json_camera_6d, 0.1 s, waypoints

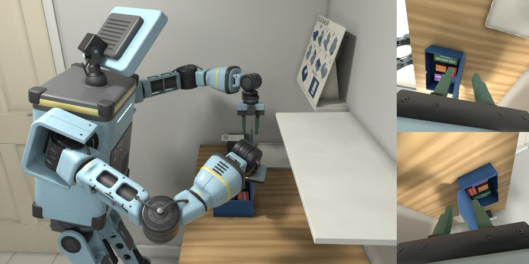R 166 176 1211, 14 53 83, -96 -14 25, 40. L 220 -4 1530, 2 97 26, 100 0 -8, 40. Base. Camera 865, -4 -91 -41
{"right": {"position": [0.166, 0.176, 1.211], "rotation": [-0.250, 0.834, -0.492, -0.958, -0.141, 0.248], "gripper": 0.040}, "left": {"position": [0.220, -0.004, 1.530], "rotation": [0.079, -0.259, 0.963, 0.997, 0.000, -0.082], "gripper": 0.040}, "base": [0.000, 0.000, 0.000]}

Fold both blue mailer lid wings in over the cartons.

{"right": {"position": [0.192, 0.169, 1.224], "rotation": [-0.061, 0.855, -0.514, -0.995, -0.010, 0.102], "gripper": 0.040}, "left": {"position": [0.220, -0.004, 1.531], "rotation": [0.076, -0.259, 0.963, 0.997, -0.003, -0.080], "gripper": 0.040}, "base": [0.000, 0.000, 0.000]}
